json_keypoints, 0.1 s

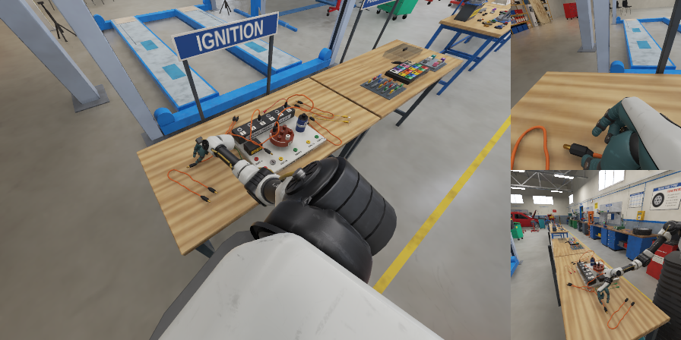R 614 -310 50, 26 58 -77, 91 -41 0, 17, tips 15 24 124, 15 69 125, 6 44 75, -10 40 66, -22 39 60. Base. Head -52 55. Camera 36 -61 736, 35 -45 -82, -79 -61 0
{"arm": {"points": [582.4, -379.7, 142.7, 597.0, -302.0, 50.5, 630.7, -317.1, 50.5], "thumb": [14.7, 24.3, 124.1], "index": [14.8, 68.8, 125.4], "middle": [5.7, 43.8, 74.5], "ring": [-9.9, 40.4, 66.2], "little": [-21.7, 38.7, 59.7]}, "base": [0.0, 0.0, 0.000], "head": [-0.913, 0.961]}

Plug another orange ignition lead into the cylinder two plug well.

{"arm": {"points": [583.2, -378.1, 139.7, 597.6, -300.3, 47.5, 631.6, -315.6, 47.4], "thumb": [14.3, 23.5, 124.9], "index": [15.3, 68.8, 125.4], "middle": [5.6, 43.8, 74.7], "ring": [-9.9, 40.5, 66.2], "little": [-21.5, 38.6, 59.7]}, "base": [-0.1, -0.1, 0.000]}
